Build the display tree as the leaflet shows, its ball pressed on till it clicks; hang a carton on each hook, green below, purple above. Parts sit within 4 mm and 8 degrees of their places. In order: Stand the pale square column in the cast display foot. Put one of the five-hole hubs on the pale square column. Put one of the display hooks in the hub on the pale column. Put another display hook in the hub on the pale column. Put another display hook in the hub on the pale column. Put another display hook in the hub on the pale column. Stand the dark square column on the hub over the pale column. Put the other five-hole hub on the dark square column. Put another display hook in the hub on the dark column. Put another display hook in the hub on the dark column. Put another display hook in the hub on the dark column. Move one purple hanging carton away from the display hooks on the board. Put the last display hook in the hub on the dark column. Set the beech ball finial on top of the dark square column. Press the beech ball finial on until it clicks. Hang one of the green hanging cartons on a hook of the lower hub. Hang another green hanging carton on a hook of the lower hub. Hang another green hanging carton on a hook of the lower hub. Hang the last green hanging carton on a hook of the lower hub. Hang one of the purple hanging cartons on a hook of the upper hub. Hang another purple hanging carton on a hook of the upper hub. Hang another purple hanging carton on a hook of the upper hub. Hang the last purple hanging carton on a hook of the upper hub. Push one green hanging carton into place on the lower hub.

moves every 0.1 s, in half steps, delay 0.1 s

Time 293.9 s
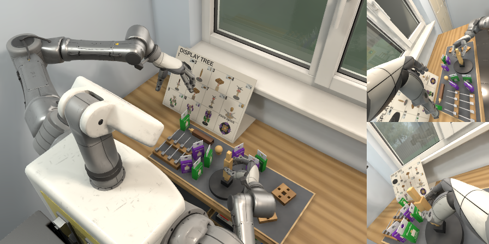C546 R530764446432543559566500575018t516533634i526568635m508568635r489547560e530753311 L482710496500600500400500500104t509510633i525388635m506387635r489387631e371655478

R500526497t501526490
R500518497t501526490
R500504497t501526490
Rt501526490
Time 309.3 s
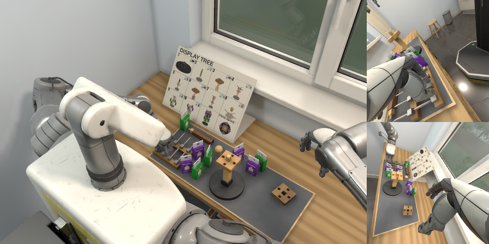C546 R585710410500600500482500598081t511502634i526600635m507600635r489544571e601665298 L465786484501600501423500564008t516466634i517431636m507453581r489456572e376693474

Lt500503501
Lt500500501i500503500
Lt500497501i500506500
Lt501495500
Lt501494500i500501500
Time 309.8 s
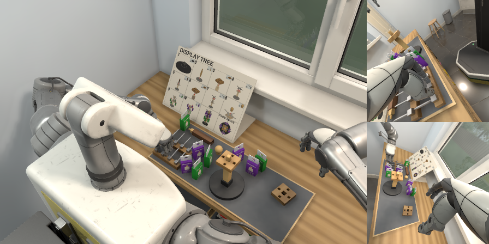C546 R585710410500600500482500598081t511502634i526600635m507600635r489544571e601665298 L465786484501600501423500564004t516464635i517434636m507453581r489456572e376693474

Lt501494499i500500499
Lt500499500i501504499
Lt500496498i501511497m500500498r500500499
L499498498t500491497i502515496m500500496r500500497
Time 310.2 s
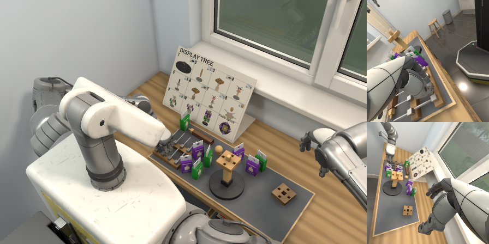C546 R585710410500600500482500598081t511502634i526600635m507600635r489544571e601665298 L465786484501600501423500564002t517461635i517433636m507453581r489456572e376693474

L499496498t501487496i503517495
L497480500t501487496m500500497r500500497
L502460499t501487496m500500497r500500497
L519442489500502500500t501487496i502515495m500500497r500500497
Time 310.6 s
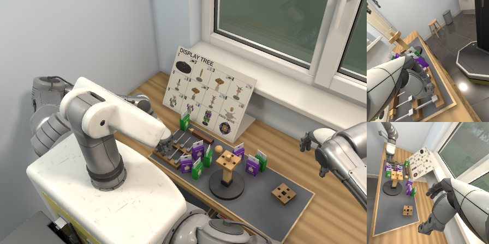C546 R585710410500600500482500598081t511502634i526600635m507600635r489544571e601665298 L465783484501600501423500564000t517461634i517436636m507453576r489456568e376692474

L540432476t501487495m500500497r500500497
L558424469t501487495i502514495m500500497r500499497e525474521
L567420467t501487495m500500497r500499497e535476523
L572420465e542484522
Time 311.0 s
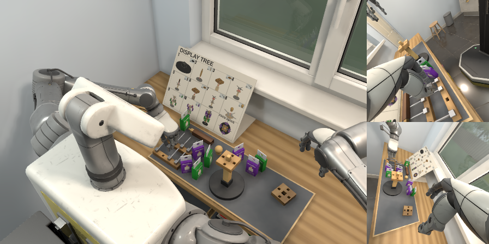C546 R585710410500600500482500598081t511502634i526600635m507600635r489544571e601665298 L474769480501600501423500564001t517461634i517436636m507453573r489456564e377686477

L574422464t502487496m500500497r500499497e549492521
L577426461e558494522
L580432458
L586440456t502487496m500499498r500499499
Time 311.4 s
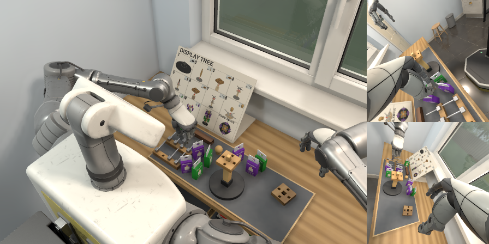C546 R585710410500600500482500598081t511502634i526600635m507600635r489544571e601665298 L491752472501600501423500564001t517461634i518437636m507452569r489454561e387683482

L590446455
L592456454
L593466452
L596478450
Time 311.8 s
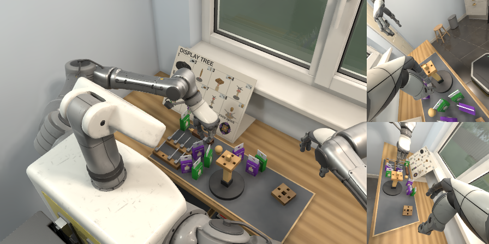C546 R585710410500600500482500598081t511502634i526600635m507600635r489544571e601665298 L511742463500600501424500564001t517461634i518437636m507451568r489454560e404684486

L595488451500502500500
L579506460
L556520471e563518488
L527518485e533510493
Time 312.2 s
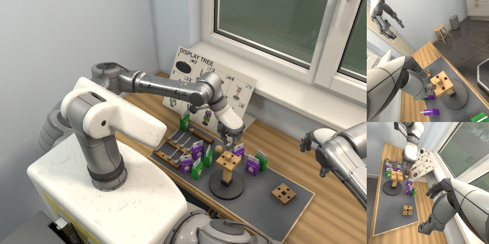C546 R586710410500600500482500598081t511502634i526600635m507600635r489544571e601665298 L532742453499600501424499565001t517461634i518437636m507451568r489454560e428688484

L505506496
hold
hold
hold
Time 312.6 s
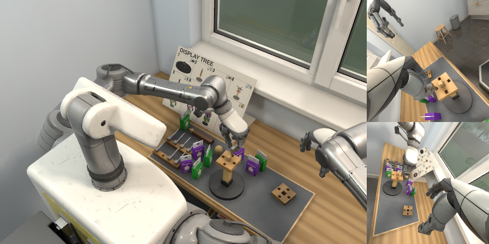C546 R585710410500600500482500598081t511502634i526600635m507600635r489544571e601665298 L533743453500600501424500565001t517461634i518437636m507451568r489454560e429689484

hold
hold
hold
L494498500
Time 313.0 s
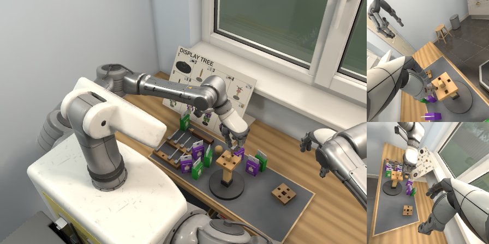C546 R586710410500600500482500598081t511502634i526600635m507600635r489544571e601665298 L533743453500600501424500565001t517461634i518437636m507451568r489454560e429689484

hold
hold
hold
L499504498497498500500
L499508498496496501500
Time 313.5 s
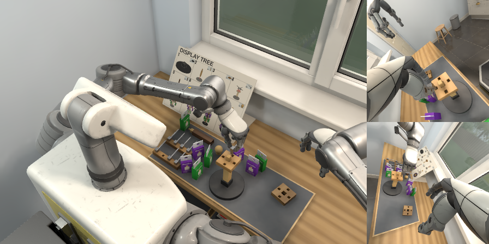C546 R585710410500600500482500598081t511502634i526600635m507600635r489544571e601665298 L533743453500600501424500565001t517461634i518437636m507451568r489454560e429689484

L497512497496496501500
L497514497
L499520498
L499524498
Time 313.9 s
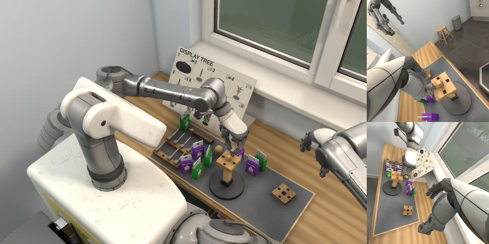C546 R585710410500600500482500598081t511502634i526600635m507600635r489544571e601665298 L533747452500600498423501563001t517461634i518437636m507451568r489454560e429692483

L497516500
hold
L496500498t504486496
hold
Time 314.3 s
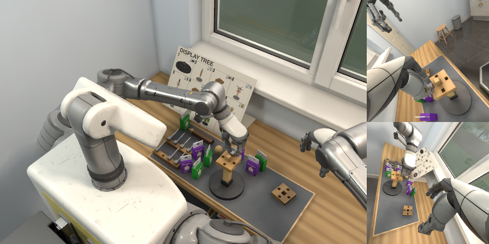C546 R586710410500600500482500598081t511502634i526600635m507600635r489544571e601665298 L533750452500600498423501563001t517461634i518437636m507451568r489454560e428693483

Lt504487496
Lt504487496
L497498500t504487496
Lt502493498i501507498
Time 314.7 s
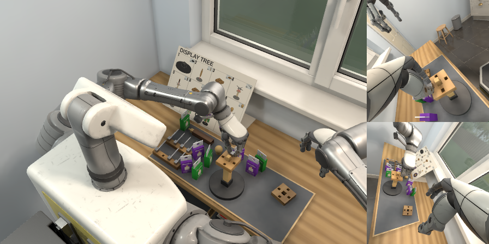C546 R585710410500600500482500598081t511502634i526600635m507600635r489544571e601665298 L533750452500600498423501563001t517461634i518436636m507451568r489454560e428693483

L497496500t500499500i500501500
Lt500501500i500499500
Lt500501500
Lt500501500i500500499
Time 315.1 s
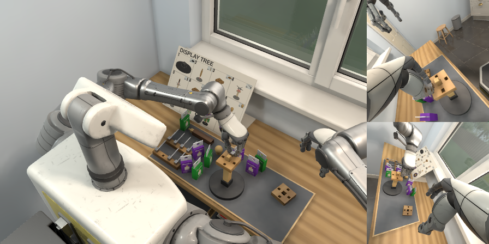C546 R585710410500600500482500598081t511502634i526600635m507600635r489544571e601665298 L533750452500600498423501563003t516462635i517435636m507451568r489454560e428693483

Lt500501500i500499500
L497484500t499505500i499495500m500500501r500500501
L497462500i499495500m500500502r500502505
L485460510i499497500m500501507r500503507
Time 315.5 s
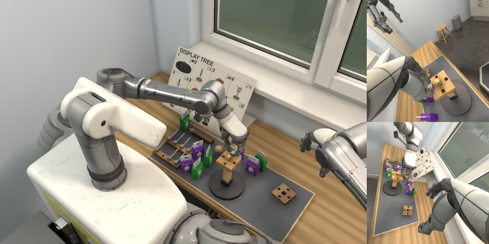C546 R586710410500600500482500598081t511502634i526600635m507600635r489544571e601665298 L533747452500600498423501563008t516466635i517432636m507451568r489454561e428692483

L461478531m500501505r500503507
L438504550i500501500m500501508r500501506
L424528562
L418540567500500500500m499500505
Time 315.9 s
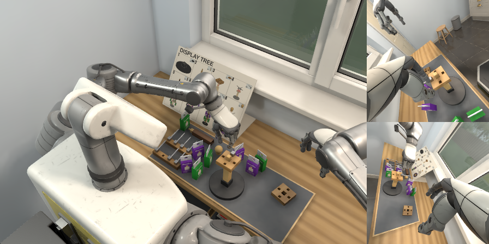C546 R586710410500600500482500598081t511502634i526600635m507600635r489544571e601665298 L524745460500600498423501563011t515468635i517430636m507453576r489457570e421688485

L419544568r500500501
L421544567503500500500m500500502
L419544566m500500501
L419544566e451494494
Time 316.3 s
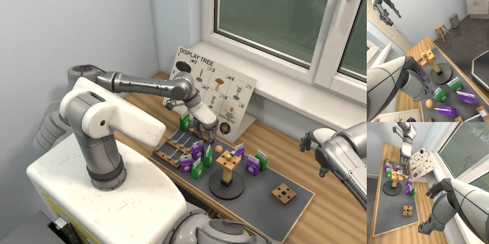C546 R585710410500600500482500598081t511502634i526600635m507600635r489544571e601665298 L506755475501600499423501563010t515468635i517430636m507453580r489457571e404689484

L421542567
L419542568
L421544567
L419544566503500500500
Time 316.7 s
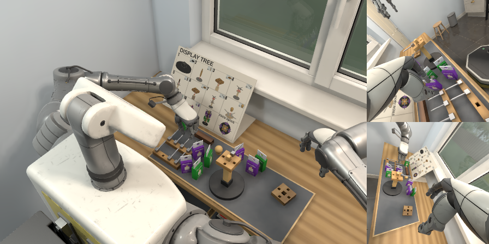C546 R585710410500600500482500598081t511502634i526600635m507600635r489544571e601665298 L489765490501600499423501563010t515468635i517430636m507453580r489457571e393688482

L421542567
L428546558
L447550542
L467540526e512518498
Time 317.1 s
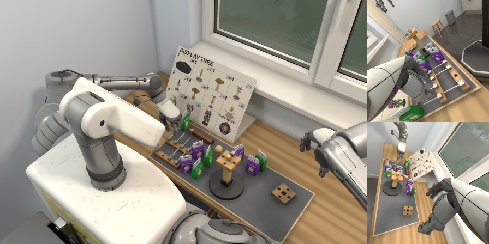C546 R585710410500600500482500598081t511502634i526600635m507600635r489544571e601665298 L472776504501600500423501563010t515468635i517430636m507453580r489457571e387692479

L486518509e510504502
L498502501
hold
hold
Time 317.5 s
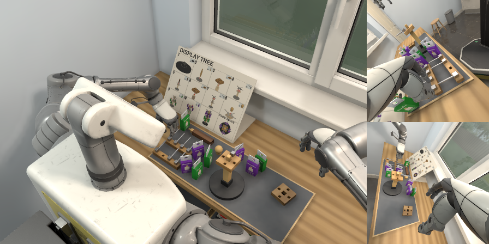C546 R585710410500600500482500598081t511502634i526600635m507600635r489544571e601665298 L470779506501600500423500563010t515468635i517430636m507453580r489457571e387692479

hold
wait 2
L500498497
L502496496
hold
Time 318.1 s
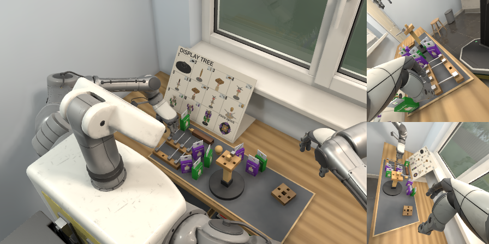C546 R585710410500600500482500598081t511502634i526600635m507600635r489544571e601665298 L470779505500600501423500563010t515468635i517430636m507453580r489457571e387692479

hold
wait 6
L499516498
L500530497502500499500
L500534497
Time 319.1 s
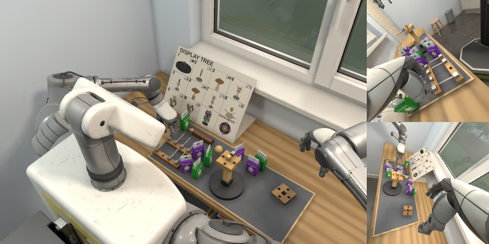C546 R585710410500600500482500598081t511502634i526600635m507600635r489544571e601665298 L471780505500600501423500563010t515468635i517430636m507453580r489457571e388693479

L500528497
L500516497
hold
hold
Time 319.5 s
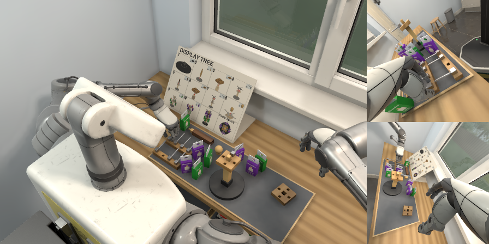C546 R585710410500600500482500598081t511502634i526600635m507600635r489544571e601665298 L471786505501600501423500563010t515468635i517430636m507453580r489457571e390697478

hold
Lt501496500i500506500
Lt501494500i500507500
Li501507500
Lt501495500i500502499
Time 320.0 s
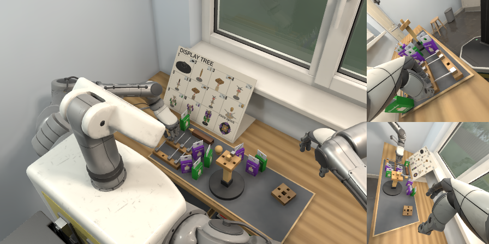C546 R585710410500600500482500598081t511502634i526600635m507600635r489544571e601665298 L471786505501600501423500563004t516464635i517435636m507453580r489457571e390697478

Lt501495500
Lt500496499i501508498
Lt501492497i502513497m500500497r500499498
Lt501488495i503518494r500500497
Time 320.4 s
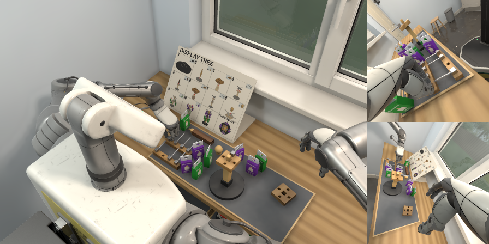C546 R585710410500600500482500598081t511502634i526600635m507600635r489544571e601665298 L471786505501600501423500563001t516462635i517436636m507453580r489457571e390697478

L499488498t501488495i503517494m500500496r500500497
L497470500t501487496m500500497r500500497
L507448489500492500500t501487496i502515495m500500497r500500497
L524434472500478500500t501487496m500500497r500500497
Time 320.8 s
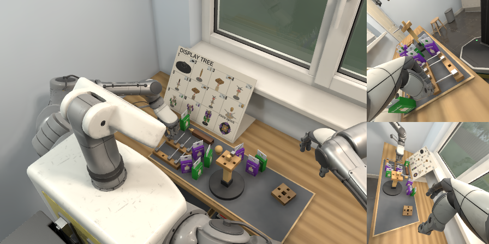C546 R585710410500600500482500598081t511502634i526600635m507600635r489544571e601665298 L471783505501600501422500563001t516462634i518437636m507453576r489456567e389696478

L539426456500466500500t501487496i502514495m500500497r500499497
L549420446500458500500t501487496m500500497r500499497e477456507
L555418441500454500500t501487496m500500497r500499497
L556420437499452498500t501487496m500500497r500499497
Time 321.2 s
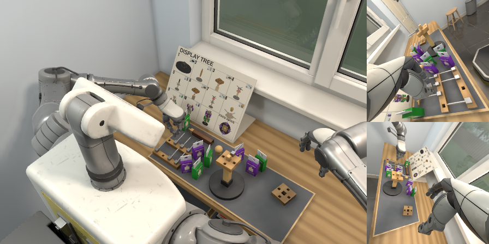C546 R585710410500600500482500598081t511502634i526600635m507600635r489544571e601665298 L482764494499600502407499536001t516463634i517438636m507452572r489455563e381684479

L559424434497448497500t501487496m500500497
L562430431499446498500t501487496m500499497r500499499
L567438428499444498500t501487496r500499499
L569444426500440497500t501487496
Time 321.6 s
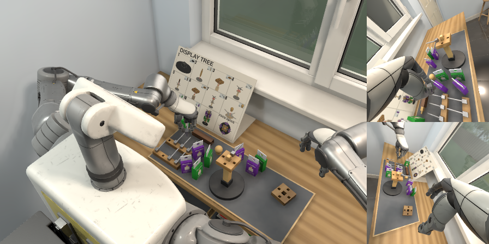C546 R585710410500600500482500598081t511502634i526600635m507600635r489544571e601665298 L494751482499600501400499503002t516463634i517438636m507452568r489454561e381686479

L572452424500438497500t501487496
L573464422500436500500t501487496
L575476421500434500500t501487496
L576486420501434502500t501487496
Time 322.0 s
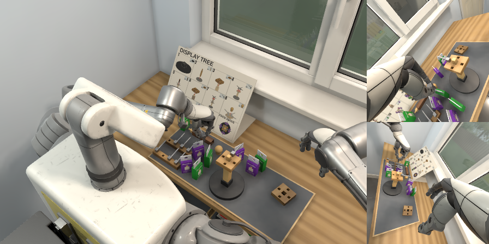C546 R585710410500600500482500598081t511502634i526600635m507600635r489544571e601665298 L511741464501600500413500452002t516463634i517438636m507451568r489454560e404708475

L567500428501442502500t501486496
L552518440501454502500t501486496
L532522460501470502500t501486496
L511512483501486502500t501486495
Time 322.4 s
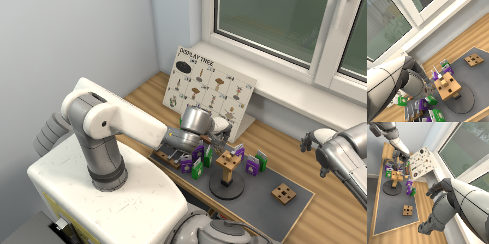C546 R586710410500600500482500598081t511502634i526600635m507600635r489544571e601665298 L523742452501600500433501426002t516463634i517438636m507451568r489454560e425719468

Lt501486495
Lt501486495
Lt501487496
Lt501487496
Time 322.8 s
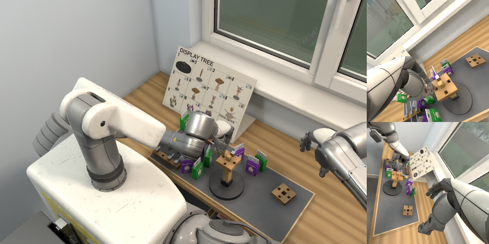C546 R585710410500600500482500598081t511502634i526600635m507600635r489544571e601665298 L524743451500600500436501424002t516463634i517438636m507451568r489454560e430721466

Lt501487496
Lt501486496
Lt501486496
L494500502t501486496
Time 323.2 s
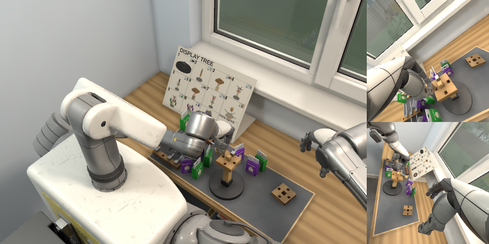C546 R586710410500600500482500598081t511502634i526600635m507600635r489544571e601665298 L524743451500600500435500424002t516463634i517438636m507451568r489454560e430721466

Lt501486496
Lt501486496
Lt501486496
Lt501486496
Lt501486495
L497500500498500504500t501486495
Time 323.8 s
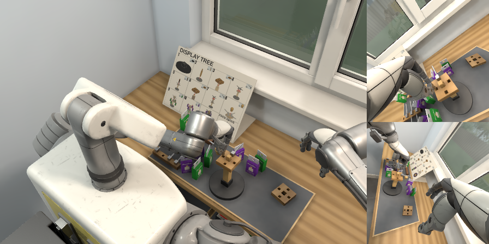C546 R586710410500600500482500598081t511502634i526600635m507600635r489544571e601665298 L524744451500600500435500424002t516463634i517438636m507451568r489454560e429721466

L498502501497498505500t501486495
L501504502495498507500t501486496
L501504502496498508500t501486496
L500506503t501486496
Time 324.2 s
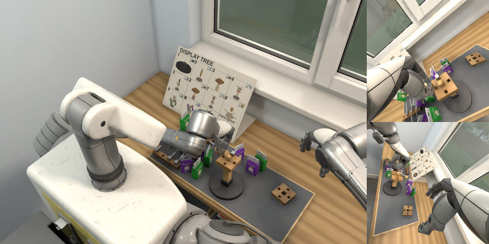C546 R586710410500600500482500598081t511502634i526600635m507600635r489544571e601665298 L524745451497600498436496423002t516463634i517438636m507451568r489454560e431721466

L498512501500500503500t501486496
L496522498t501486496
L496526498t501486496
L496518498t501486495
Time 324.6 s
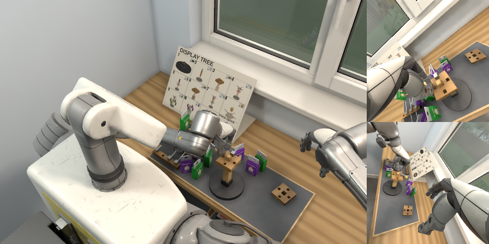C546 R586710410500600500482500598081t511502634i526600635m507600635r489544571e601665298 L524748452493600497437494423002t516463634i517438636m507451568r489454560e432721465

L497504500t501486495
hold
hold
Lt501490497i502510497
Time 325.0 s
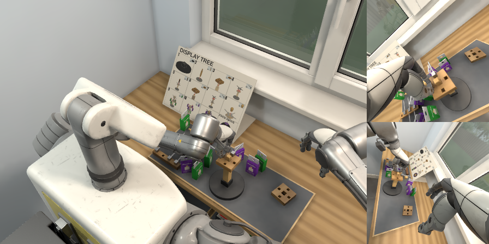C546 R586710410500600500482500598081t511502634i526600635m507600635r489544571e601665298 L524750452493600497437494423002t516463634i517438636m507451568r489454560e431722464

Lt500496499i500503499
L497496500t500501500i500499500
hold
Lt500501500
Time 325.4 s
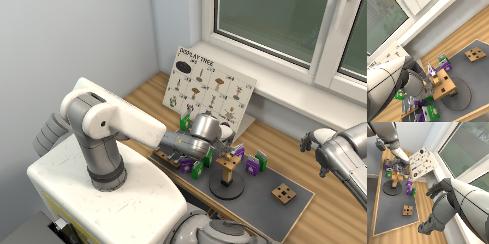C546 R586710410500600500482500598081t511502634i526600635m507600635r489544571e601665298 L524750452493600497437494423004t516464634i517436636m507451568r489454560e431722464

L497494500t500501500i500499500
L497474500t499503500i499497500
L491454502499504498500t499505499i499493499m500501503r500501503e506478516
L469452516499520498500t499504500i499495499m500502505r500501506e466466534
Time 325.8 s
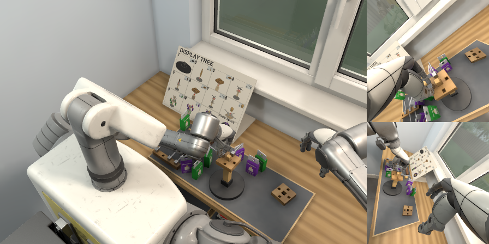C546 R586710410500600500482500598081t511502634i526600635m507600635r489544571e601665298 L524746452494600497436494423007t516466634i517434636m507451568r489454560e432720466

L442462533499538498500t500501500m500501508r500501506e415458545
L418480546499552498500m500500505r500501506e370450544
L405494552497560497500i500501500m500500503r500501505e342438537
L400508556497564497500m500500502r500501504
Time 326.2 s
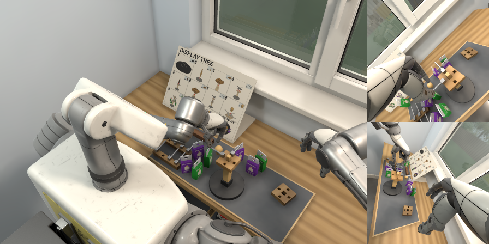C546 R586710410500600500482500598081t511502634i526600635m507600635r489544571e601665298 L511740459494600499416494446011t515468634i516430635m507453575r489455568e406710475

L402520554499566496500m500500502
L403534553499566496500m500500502
L406544553497564497500m500500502
L409552553496560495500m500500502r500500501
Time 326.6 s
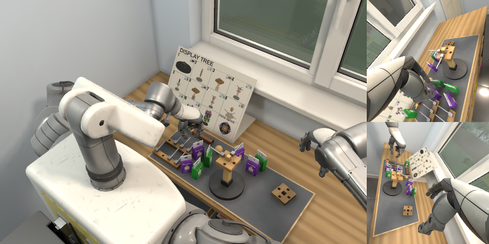C546 R585710410500600500482500598081t511502634i526600635m507600635r489544571e601665298 L491746471495600501400496492010t515468634i516430635m507453577r489456571e377691475

L413558552496556495500m500500502
L416566550497554497500
L419572547499552498500
L423576545499550498500
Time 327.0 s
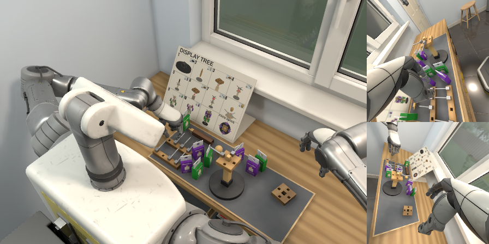C546 R585710410500600500482500598081t511502634i526600635m507600635r489544571e601665298 L473759481499600501406498534010t515468634i516431635m507453579r489456572e369679475

L427576541499548498500
L442574531499540498500
L460566521499528498500
L479542510500514500500
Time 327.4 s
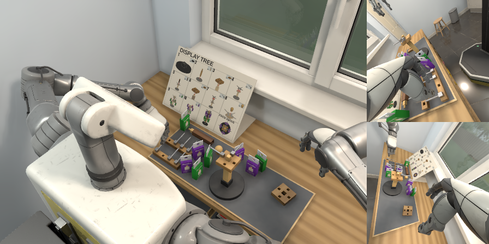C546 R585710410500600500482500598081t511502634i526600635m507600635r489544571e601665298 L460773489501600501420500560010t515468634i516431635m507453579r489456572e370683475

hold
hold
hold
hold
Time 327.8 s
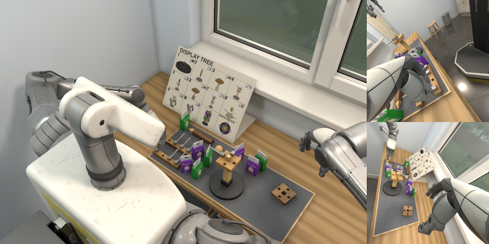C546 R585710410500600500482500598081t511502634i526600635m507600635r489544571e601665298 L458779490501600500424501565010t515468634i516431635m507453579r489456572e372686475

hold
L500498497
hold
hold
hold
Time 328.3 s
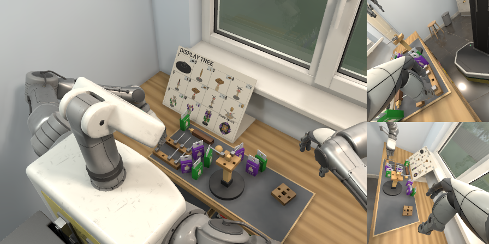C546 R585710410500600500482500598081t511502634i526600635m507600635r489544571e601665298 L458779490501600501424500565010t515468634i516431635m507453579r489456572e372686475

L500514497
L502530496
L500534494
L502528496500500500500
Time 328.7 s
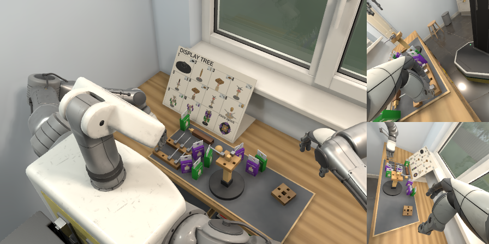C546 R585710410500600500482500598081t511502634i526600635m507600635r489544571e601665298 L458783490501600500424500565010t515468634i516431635m507453579r489456572e373689474

L500514497
hold
hold
hold
hold
